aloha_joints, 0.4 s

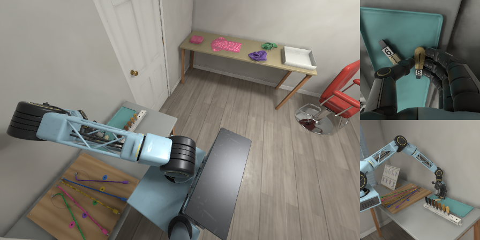R joints -23 69 -30 83 -134 -41 144, 816 47 7, 0 0 -100, 99 15 1, 21, tips 0 -24 175, 30 20 178, 0 20 178, -30 18 178. Torso joints 698. Base. Camera -25 141 968, 28 -50 -82, -87 -49 0
[-0.398, 1.204, -0.530, 1.445, -2.332, -0.714, 2.516, 0.13, 0.000, -0.024, 0.175, 0.030, 0.020, 0.178, 0.000, 0.020, 0.178, -0.030, 0.018, 0.178, 0.698, 0.000, 0.000, 0.000]

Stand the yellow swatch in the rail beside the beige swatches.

[-0.374, 1.174, -0.513, 1.478, -2.304, -0.699, 2.483, 0.04, 0.000, -0.019, 0.174, 0.030, 0.017, 0.177, 0.000, 0.018, 0.177, -0.030, 0.015, 0.177, 0.698, 0.000, 0.000, 0.000]
